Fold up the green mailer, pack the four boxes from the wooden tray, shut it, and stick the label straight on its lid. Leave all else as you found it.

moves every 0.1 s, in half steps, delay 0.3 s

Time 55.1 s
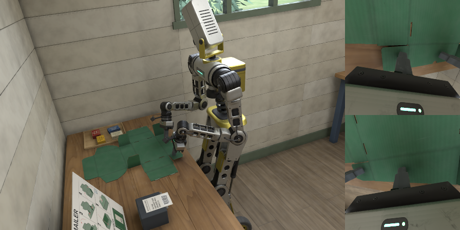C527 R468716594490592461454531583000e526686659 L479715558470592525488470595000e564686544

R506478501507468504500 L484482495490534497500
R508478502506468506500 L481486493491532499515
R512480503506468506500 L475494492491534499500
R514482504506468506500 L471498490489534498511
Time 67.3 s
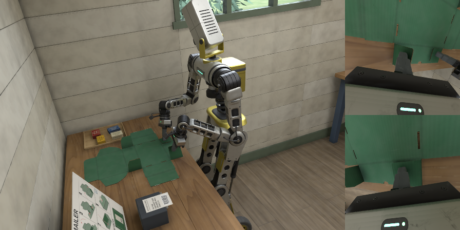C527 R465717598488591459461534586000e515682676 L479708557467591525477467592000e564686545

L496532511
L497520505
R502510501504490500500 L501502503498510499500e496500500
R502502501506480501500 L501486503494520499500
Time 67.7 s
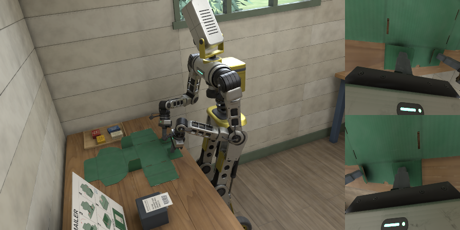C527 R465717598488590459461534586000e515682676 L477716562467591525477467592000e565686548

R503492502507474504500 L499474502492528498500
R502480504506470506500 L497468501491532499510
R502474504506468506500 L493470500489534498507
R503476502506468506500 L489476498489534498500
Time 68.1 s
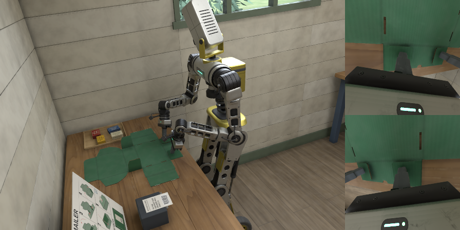C527 R465717598491592461453531583000e512681677 L477715563470592525486470594000e561686545

R506478501506468506500 L484484495489534498507
R508478502508468507500 L481488493489534498517
R509478501508468507500 L475494492490534497500
R513482501507468504500 L469498489492532498511
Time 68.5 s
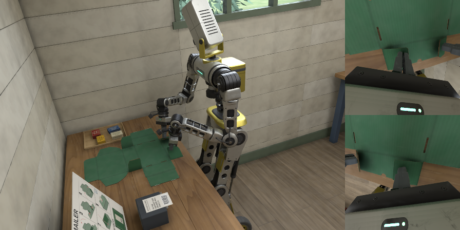C527 R466712599496593463433525570000e505679678 L475709563477594525511477597004e552685539

R515484502507468504500 L468502488489532498500
R517484503506468506500 L468502488489534498510
R518486501506468506500 L466504487489534498500
R522488501506468506500 L464504486491534499510
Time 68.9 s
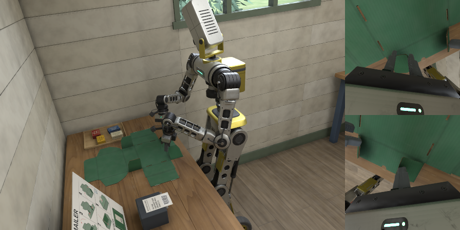C527 R468707599500595468417518553000e499676678 L469708561485596522535484592032e541683534

R522488501506468506500 L466504487491534499500
R524492503507468504500 L466502487489532498511
R523496500507468504500 L467506490488532500500
R523502497506468506500 L468508491489534498511
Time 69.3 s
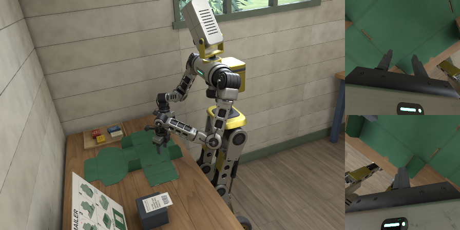C527 R473704600503596473406512532000e496674679 L462709558491598518558490581052e531679529

R522508494506468506500 L470512492489534498500
R523514493506468506500 L471514494491534499512
R521526487506468506500 L476520497491532499500
R520540482506468506500 L478524499489532498512
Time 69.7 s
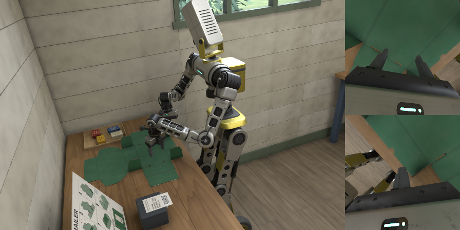C527 R478704600505598478401506508000e493673677 L455710556497599511576495565074e522674527

R519548479506468506500 L479528500488534500500
R519548479506470506500 L483532502491532499500
R517540482504476505500 L491540504496518500500
R513530486502482504500 L496542502497506501500
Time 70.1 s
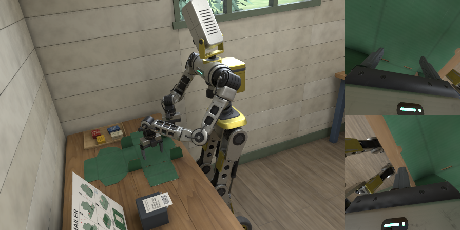C527 R482711596505599484401502484000e491674674 L449715555500600504590498544098e516670527

R506516494502490501500 L502530501
hold
hold
hold
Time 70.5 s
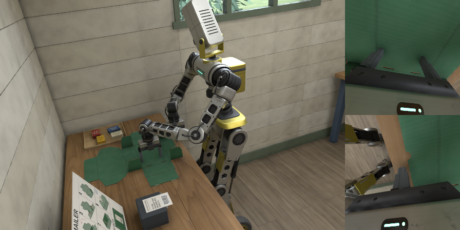C527 R486718593504599488405500468000e491675671 L447720555500600500595500532098e514669529

L503530499
hold
hold
R496502500
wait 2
R497500501
hold
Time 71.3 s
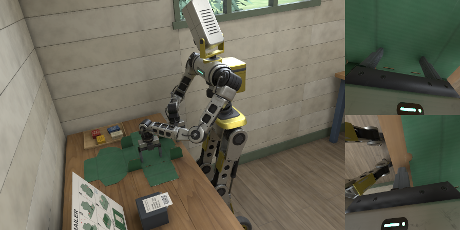C527 R486719593504599488405500467000e491675671 L447720555500600500595500532098e514669529

R494504499
R490510497
R484512495
R479506492
R479500492
R487496495
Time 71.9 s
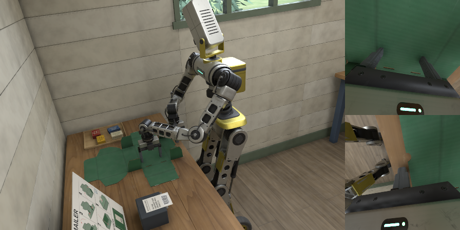C527 R484720593504599488406500467000e491675670 L447720555500600500595500532098e514669529

R489484496500502504500
R484466495498502508500
R475450492495500513500
R461440487494500515500
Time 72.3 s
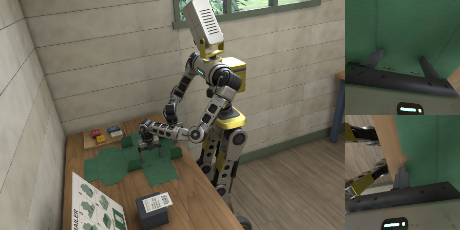C527 R483719592504599489405500468000e490674669 L447720555500600500595500532098e514669529

R472448488492500521500
R506472501491500527500
R527494509491500523500
R518500506
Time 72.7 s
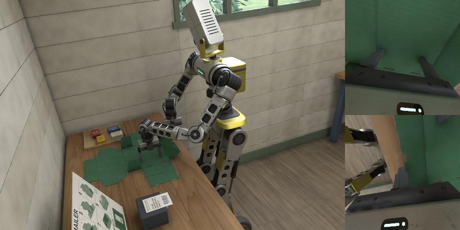C527 R478708591494599485406489468000e487672669 L447720555500600500594500533098e514669529

R492516498500500504535
R469544489500500504500
R461554487497500505540
R468546491499500502519
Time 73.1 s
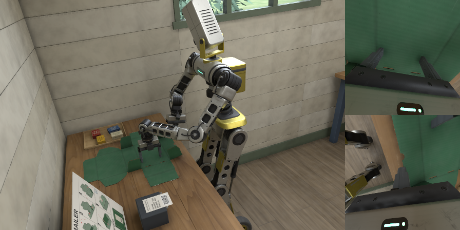C527 R481708592483597481408478468009e489673672 L447720555500600500594500533098e514669529

R475526492499500502506
R476502490497500505500
R473480491499500506500
R475460492499500506500
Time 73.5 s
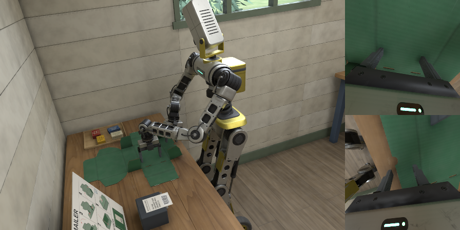C527 R475717590480596480408475469055e489673672 L447720555500600500594500533098e514669529

R471452490499500502500
R465456489500502496500
R461466487504502486491
R459476487508500479500
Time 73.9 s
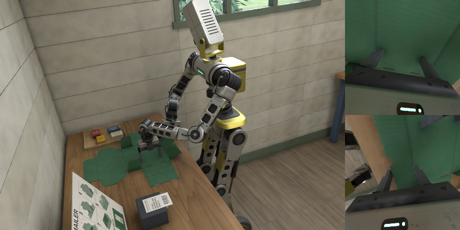C527 R471710588478595480409472468057e486672670 L447720555500600500594500533098e514669529

R457488486508500475480
R459502487508502475500
R471514490507502481490
R489526498505500487500
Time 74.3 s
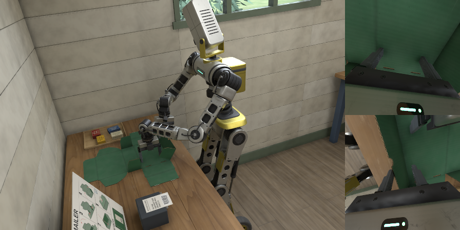C527 R464704586493599485406488467037e480668663 L447720555500600500594500533098e514669529

R502526501502500492492
R503518502
R502508501
hold
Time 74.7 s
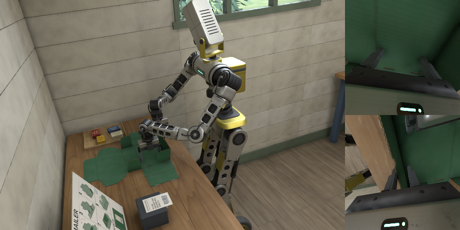C527 R462708585504599489406500467020e478668660 L447720555500600500594500533098e514669529

hold
R497504501500500500495
hold
hold
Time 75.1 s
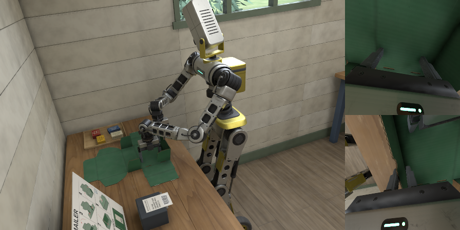C527 R462708585504599488405500467020e479668660 L447720555500600500594500533098e514669529

R496502500500502500492
hold
hold
R496502500501500498494
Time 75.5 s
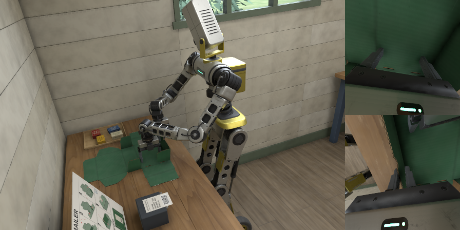C527 R463708585504599488405500468006e479668660 L447720555500600500594500533098e514669529

hold
R499506502
R499518502
R501532503
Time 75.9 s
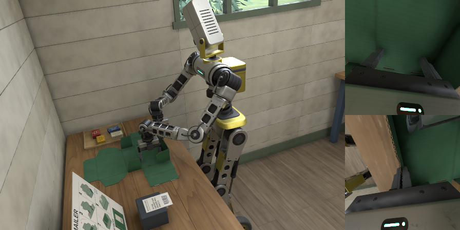C527 R462708585503599488405499467003e479668660 L447720555500600500594500533098e514669529

R501534503
R501534503
hold
hold
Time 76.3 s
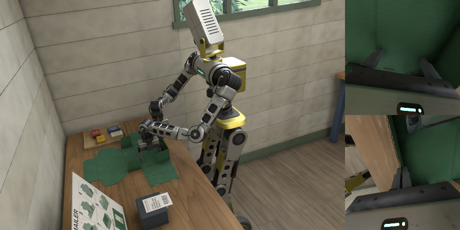C527 R462709585503599487406498467003e479668660 L447720555500600500594500533098e514669529

L496510495
L483490490
L453472477
L430460468
L420466462
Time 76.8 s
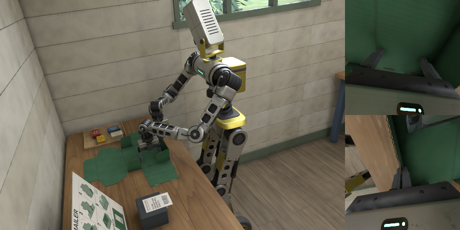C527 R462709585503599487405499467003e479668660 L446719554500600500595500533098e513668529

L421476456
L440482440
L466488427
L490496429
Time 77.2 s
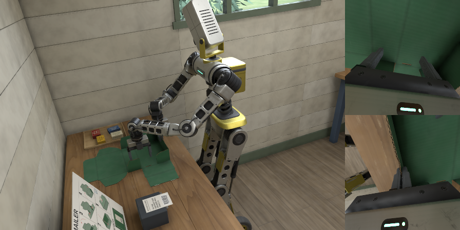C527 R462709585503599487405499467003e479668660 L430712546501600500595500533098e500657531

L507500448500498500500
L524504479
L533502503
L532494509500500500500
